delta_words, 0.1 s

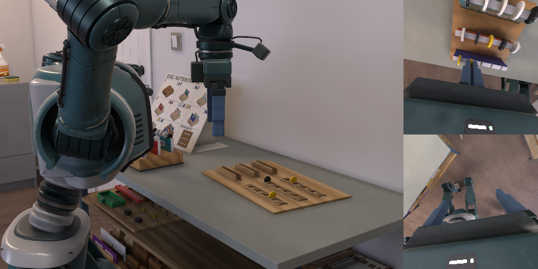R 25 207 966, 0 100 0, 6 0 -100, 110. L -251 425 1834, -1 100 0, 56 1 -83, 3. Base. Camera 546, 0 23 97, 100 0 0

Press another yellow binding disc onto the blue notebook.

L down 12 close 3 B500500500
